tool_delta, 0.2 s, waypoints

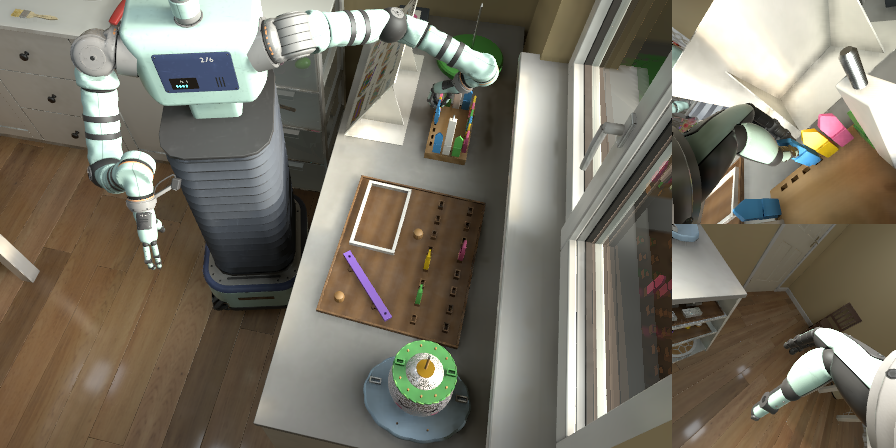R -457 1166 653, 0 100 0, 3 0 -100, 81, tips 13 -10 103, 18 89 104, 3 90 105. L 282 1292 1215, -3 100 2, 97 3 -22, 3, tips 13 -32 105, 18 -46 106, 4 -48 105. Base. Camera 1405, -2 85 52, 100 3 0

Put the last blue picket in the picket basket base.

R500500500t500500500 L500500505501501500497t502488496i499509497m500503499 B500500500
